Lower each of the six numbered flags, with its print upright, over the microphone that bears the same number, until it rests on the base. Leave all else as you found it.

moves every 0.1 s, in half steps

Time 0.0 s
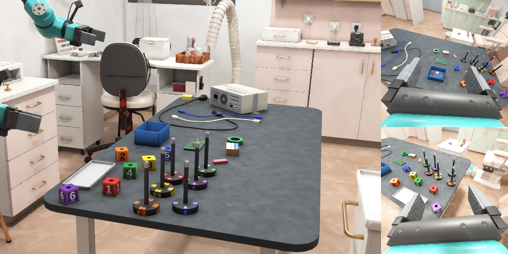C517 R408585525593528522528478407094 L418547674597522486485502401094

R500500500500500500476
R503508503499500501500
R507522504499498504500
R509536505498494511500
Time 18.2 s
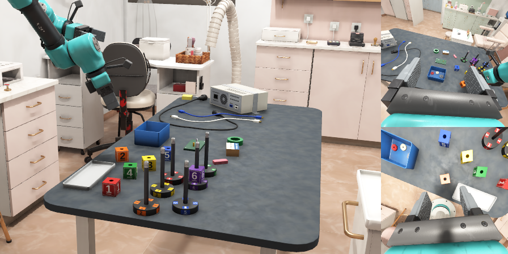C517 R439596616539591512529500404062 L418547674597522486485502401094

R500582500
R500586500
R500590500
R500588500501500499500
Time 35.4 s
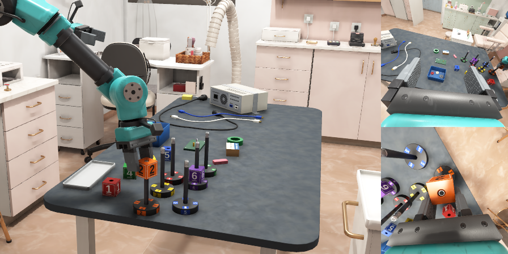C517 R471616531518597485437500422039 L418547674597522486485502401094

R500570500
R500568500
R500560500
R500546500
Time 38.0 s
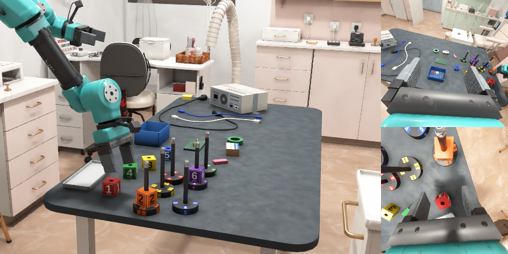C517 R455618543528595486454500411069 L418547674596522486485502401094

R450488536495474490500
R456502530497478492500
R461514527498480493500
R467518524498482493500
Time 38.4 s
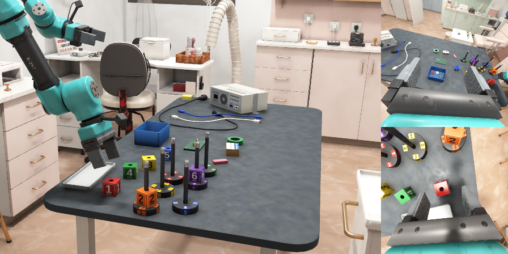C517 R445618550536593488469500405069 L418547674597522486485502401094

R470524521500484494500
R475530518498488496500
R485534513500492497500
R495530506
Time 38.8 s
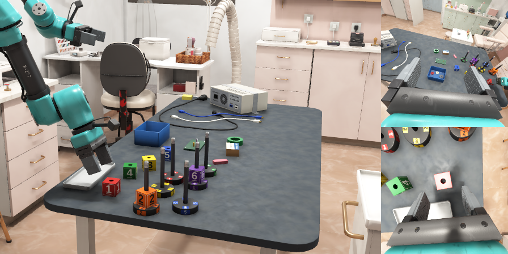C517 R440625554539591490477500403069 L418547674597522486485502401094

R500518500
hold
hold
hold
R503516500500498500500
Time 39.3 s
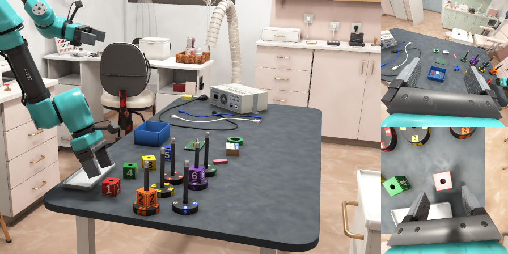C517 R440626554539591491477500403069 L418547674597522486485502401094

R507534498
R511548497500498500500
R513550498500498500486
R511542497
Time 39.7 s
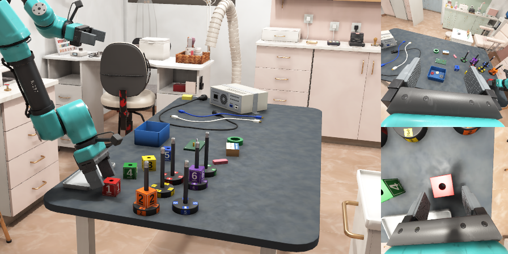C517 R442636553539592491478500402067 L418547674597522486485502401094

R507528498
R503514500
hold
hold
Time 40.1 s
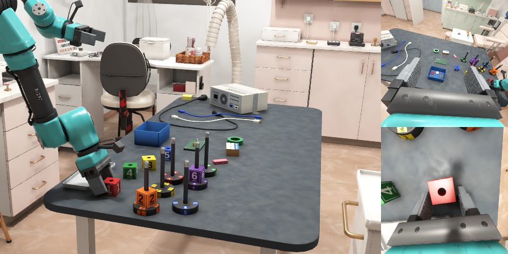C517 R443639553539592491478500402055 L418547674597522486485502401094

R500500500500500500460
R500500500500500500460
R500500500500500500460
R500500500500500500460
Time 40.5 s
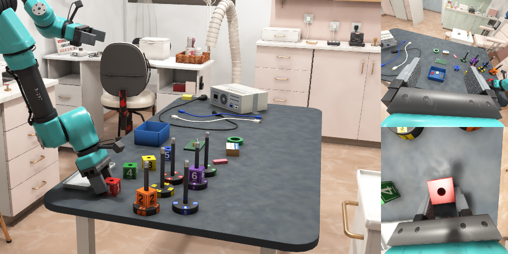C517 R443639553539592491478500402040 L418547674597522486485502401094

R500500500500500500490
R500500500500500500490
R500500500500500500490
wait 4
R501484499
R504464501
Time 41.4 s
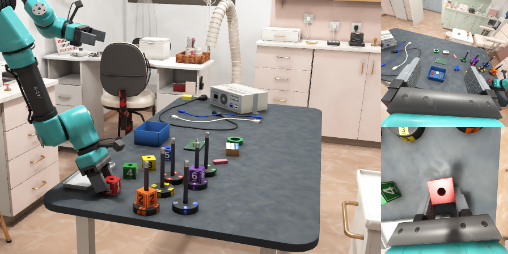C517 R443637553539591491478500402040 L418547674597522486485502401094

R513444512500502500500
R528432526500506500500
R539430537499508501500
R550436544499508501500
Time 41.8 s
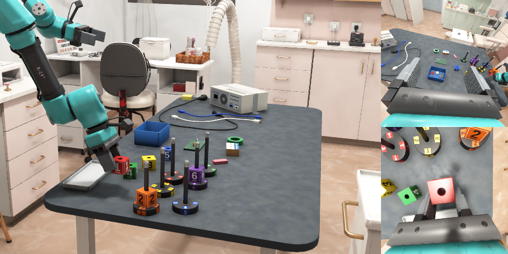C517 R450623559539592490474500403040 L418547674597522486485502401094

R558442549499510499500
R564444555499512499500
R564446557499512501500
R566446559500512500500
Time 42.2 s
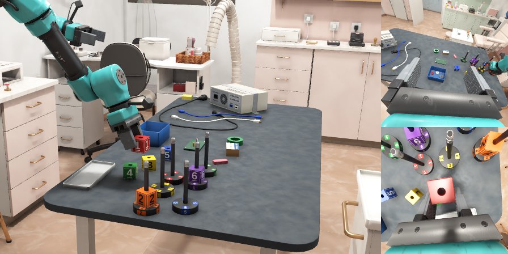C517 R464610571538591486466500406040 L418547674597522486485502401094

R566450559500512500500
R560454553500510500500
R545466542
R529478527
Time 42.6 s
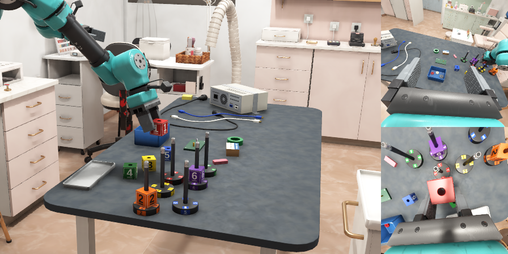C517 R476602582537591484461500408040 L418547674597522486485502401094

R516490515
R506496503
hold
hold
R521502489
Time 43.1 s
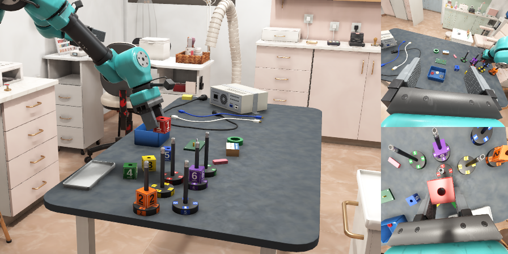C517 R477601583538591484461500408040 L418547674597522486485502401094

R542506482
R542512484
R529512489
R517510494
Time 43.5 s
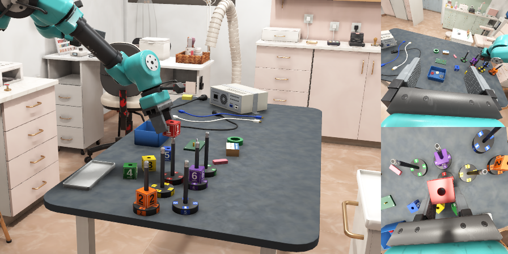C517 R485603579537591484461500408040 L418547674597522486485502401094

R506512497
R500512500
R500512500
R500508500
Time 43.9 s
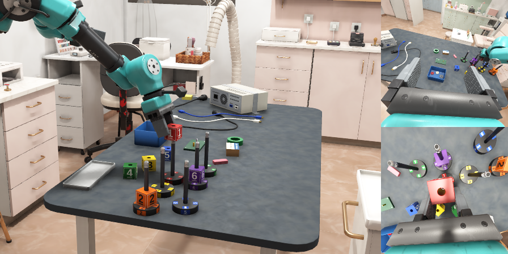C517 R486605579538591484461500408040 L418547674597522486485502401094

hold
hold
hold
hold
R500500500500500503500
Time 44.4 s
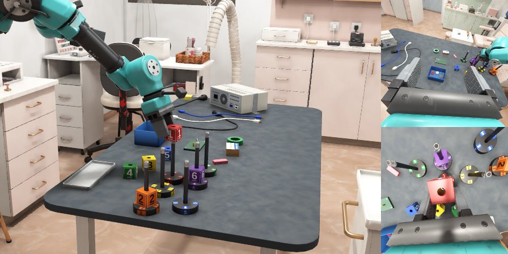C517 R486606579537591484461500408040 L418547674597522486485502401094

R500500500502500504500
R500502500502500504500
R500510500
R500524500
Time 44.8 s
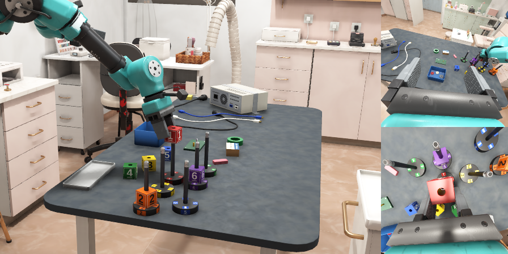C517 R486607579535592485461500408040 L418547674597522486485502401094

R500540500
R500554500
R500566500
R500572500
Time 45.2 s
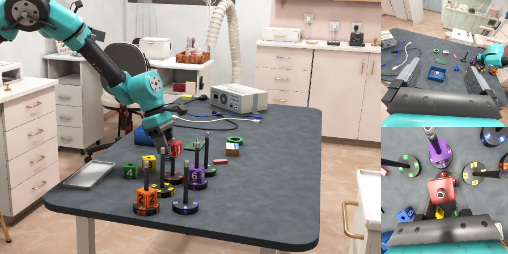C517 R486620579535592485461500408040 L418547674597522486485502401094

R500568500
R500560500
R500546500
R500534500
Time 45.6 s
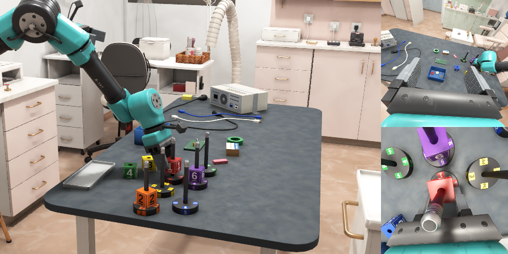C517 R486632579535593485461500408040 L418547674597522486485502401094

R500522500
R500514500
R500506500
hold
hold
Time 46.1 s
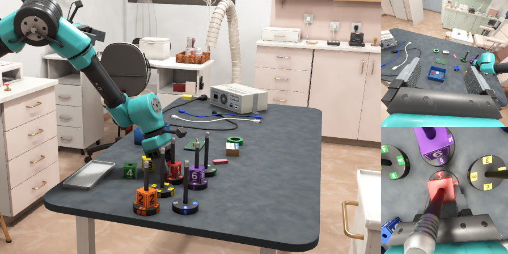C517 R486635579535593485461500408040 L418547674597522486485502401094

R500502500500500500522
hold
hold
hold
